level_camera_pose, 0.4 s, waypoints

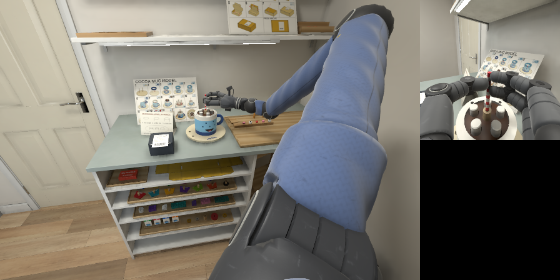R -25 335 975, -89 1 46, 46 0 89, 1, tips 0 -14 158, 15 9 160, -15 9 160. Base. Head -60 32. Camera 559, 0 53 85, 100 0 0
R494584494411501546546500589001t500500500i500500500m500500500 B500500500 E500500

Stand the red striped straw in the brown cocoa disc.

R494585494411501546546500589000t500504498i500498498m500498498
